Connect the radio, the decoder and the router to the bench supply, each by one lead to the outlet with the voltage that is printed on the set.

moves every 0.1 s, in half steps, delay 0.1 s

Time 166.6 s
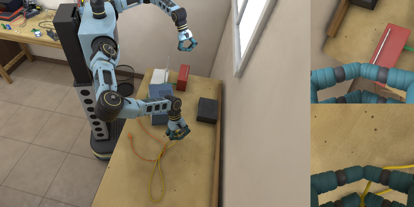C550 R535723380524593473406515469000t519495610i519507611m481510609r481490609e457642366 L555682505535585461407529480000t519503608i519494609m481495607r481504607e488631587

R529460499530536490500
R527464502529538492500
R527466507526540493500
R527472517526542495500
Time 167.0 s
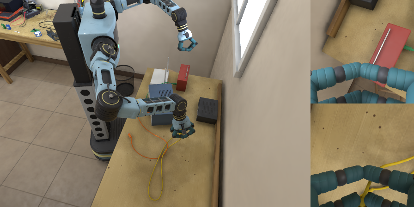C550 R540717380524596484403524496000t519495610i519507611m481510609r481490609e457642366 L555682505535585461407529480000t519503608i519494609m481495607r481504607e488631587

R526476526523542496500
R524482536520544499500
R524486542517546500500
R524490548516548502500e544514513
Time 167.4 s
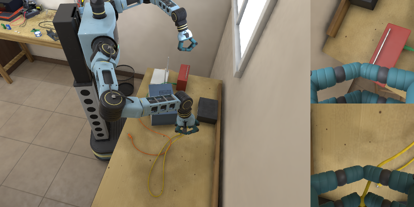C550 R544715384522597489405523520000t519495610i519507611m481510609r481490609e461644367 L555682505535585461407529480000t519503608i519494609m481495607r481504607e488631587

R523490550516548502500e543512515
R523490550514548503500
R522490552514548503500
R522490552514548503500
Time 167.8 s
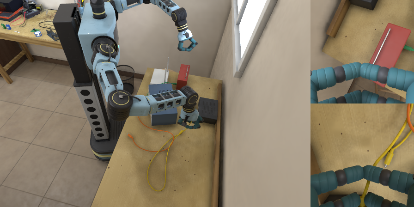C550 R549713394517598493415518550000t519495610i519507611m481510609r481490609e468646369 L555682505535585461407529480000t519503608i519494609m481495607r481504607e488631587

R521490554513548505500
R519492555513548505500
R517492559512548507500
R512494561512548509500
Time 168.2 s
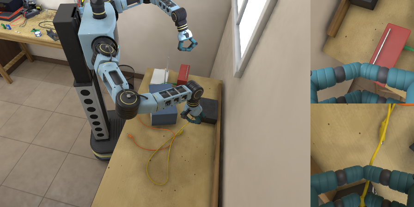C550 R552712402512599496431511572000t519495610i519507611m481510609r481490609e475648373 L555682505535585461407529480000t519503608i519494609m481495607r481504607e488631587

R510496562511546511500
R504500564510546513500
R499502566509546516500
R495504571506546517500
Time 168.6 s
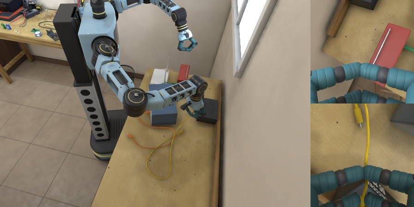C550 R553713412504600500452502588000t519495610i519507611m481510609r481490609e481651378 L555682505535585461407529480000t519503608i519494609m481495607r481504607e488631587

R494504573505546519500
R492506574505546519500
R492506574505546519500
R492506572503546520500
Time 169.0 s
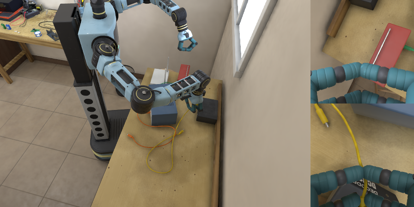C550 R552714423494600502473496596000t519495610i519507611m481510609r481490609e488653384 L555682505535585461407529480000t519503608i519494609m481495607r481504607e488631587

R492506572501546520500
R494506573500546522500
R494510573498544521500
R493524571498542521500
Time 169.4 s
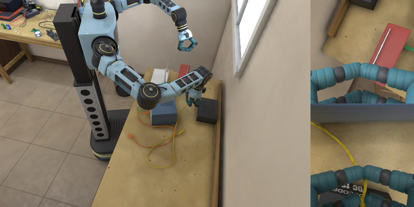C550 R551715434483598505499495600000t519495610i519507611m481510609r481490609e495656392 L555682505535585461407529480000t519503608i519494609m481495607r481504607e488631587

R492542568497540518500
R492562557496534516500
R492576546497526512500
R497574529499516508500
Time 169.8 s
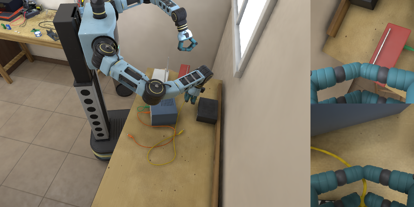C550 R550725445474596508521498598000t519495610i519507611m481510609r481490609e499661401 L555682506535585461407529480000t519503608i519494609m481495607r481504607e488631587

R500564515
R500542506
hold
hold
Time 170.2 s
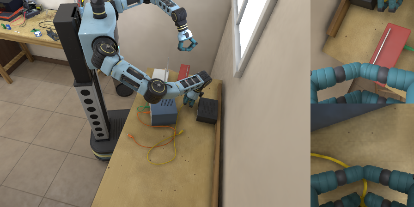C550 R550732446472596509523498597000t519495610i519507611m481510609r481490609e500664405 L555682506535585461407529480000t519503608i519494609m481495607r481504607e488631587

R498500499
hold
hold
R503496499499506497500
R505496498498510495500
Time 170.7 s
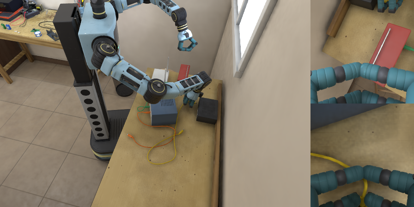C550 R550732446473596509524498597000t519495610i519507611m481510609r481490609e499664404 L555682506535585461407529480000t519503608i519494609m481495607r481504607e488631587

R508494497499512493500
R508496497499512493500
R508498497
R505500498499506497500
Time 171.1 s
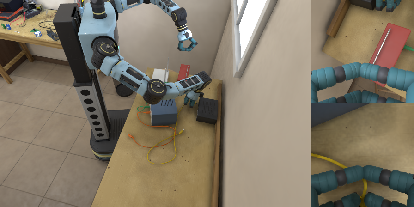C550 R552732445477597509530498595000t519495610i519507611m481510609r481490609e499664403 L555682505535585461407529480000t519503608i519494609m481495607r481504607e488631587

R505502498
R504504500
R504502500
R504500500
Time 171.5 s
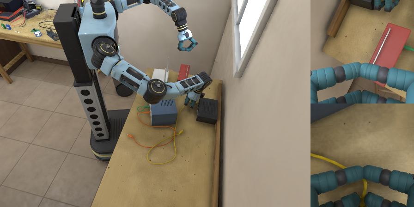C550 R553733445477597509531498595000t519495610i519507611m481510609r481490609e499664404 L555682506535585461407529480000t519503608i519494609m481495607r481504607e488631587

R505498498
hold
hold
hold
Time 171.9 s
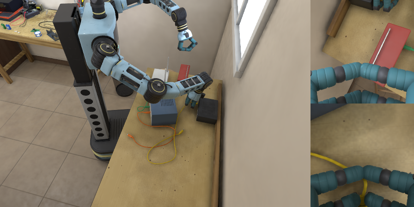C550 R554733445477597509531498595000t519495610i519507611m481510609r481490609e500664405 L554682506535585461407529480000t519503608i519494609m481495607r481504607e488631587

R501496498i500494496m500497498r500503498
R503496499t500506496i500492494m500494496r500506496
R507496499t500508494i500488491m500491493r500509494
R510498497m500491493
R512498496i500488491r500508494
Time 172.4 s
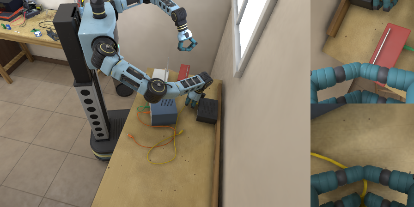C550 R554732445477597509531498595000t519496610i519506610m481509609r481491608e500664406 L554682506535585461407529480000t519503608i519494609m481495607r481504607e488631587

R513498494
R513498494
R510498496
R508498497
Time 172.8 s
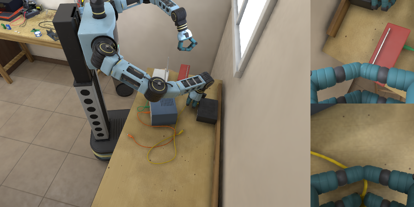C550 R556732445477597509531498595000t519496610i519506610m481509609r481491608e501663407 L554682506535585461407529480000t519503608i519494609m481495607r481504607e488631587

hold
hold
hold
R501498498
R496498499
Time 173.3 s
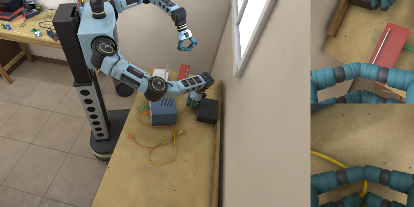C550 R556732445478597509531498595000t519496610i519506610m481509609r481491608e501663407 L554682506535585461407529480000t519503608i519494609m481495607r481504607e488631587

R491498501
R488498502
R488498502
hold
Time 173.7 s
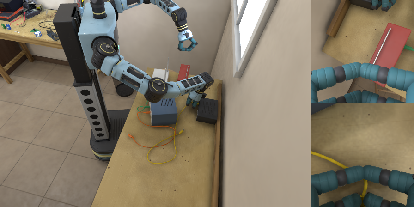C550 R555733445478597509531498595000t519496610i519506610m481509608r481492608e500664405 L555682505535585461406529480000t519503608i519494609m481495607r481504607e488631587

hold
hold
hold
hold
Rt500505495i500490492m500493495r500506495
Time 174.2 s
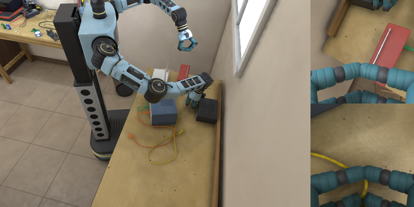C550 R555732445477597509531498595000t519496609i519506610m481509608r481491608e500664405 L555682506535585461407529480000t519503608i519494609m481495607r481504607e488631587

R500498500t500498498i500498496m500499498r500500498
Rt500489499i500508498m500506500r500494500
Rt500487500i500511499m500509501r500492501
Rm500509501r500492502
Rm500505501r500495501
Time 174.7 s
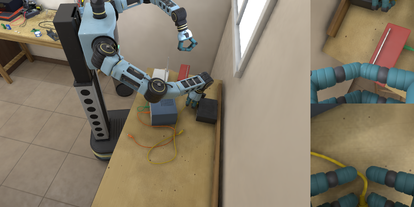C550 R555732445477597509531498595015t519484609i519515609m481516609r481484609e500664405 L555682506535585461407529480000t519503608i519494609m481495607r481504607e488631587

Rt500499500
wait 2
R496496500
R496482500
R496464500
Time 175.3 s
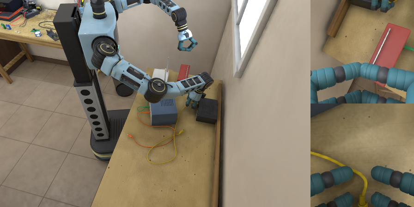C550 R555732445477597509531498595019t519482609i519517609m481518609r481482609e500663405 L555682506535585461407529480000t519503608i519494609m481495607r481504607e488631587

R496446500
R496436500
R495432502
R496434500
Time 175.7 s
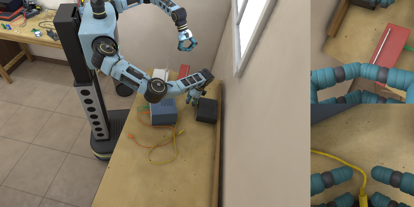C550 R554723445478597509531498595019t519482609i519517609m481518609r481482609e500660402 L555682506535585461407529480000t519503608i519494609m481495607r481504607e488631587

R497452501
hold
R497490501
R497496501
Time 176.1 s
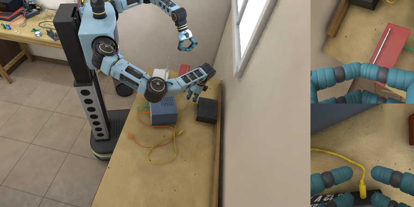C550 R554717445478597509531498595019t519482609i519517609m481518609r481482609e500658401 L555682506535585461407529480000t519503608i519494609m481495607r481504607e488631587

hold
hold
R492484482500490494500t500501499i500498499m500498499r500502499
R486468460499480487500t500504498i500495497m500494497r500506497
R477450428497468475500t500501499i500498499m500497498r500502499
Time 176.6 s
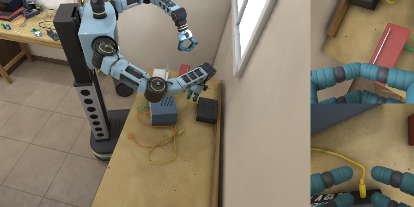C550 R554716444479597509529498596017t519483609i519516609m481517609r481483609e499657398 L555682506535585461406529480000t519503608i519494609m481495607r481504607e488631587

R468444403494458467500t500504498i500495497m500494497r500506497
R454454378489454459500t500500501i500499500m500499500r500501500
R443470363484452453500t500502500i500496499m500496499r500504499
R431488354482454454500t500499502i500502503m500503503r500498503
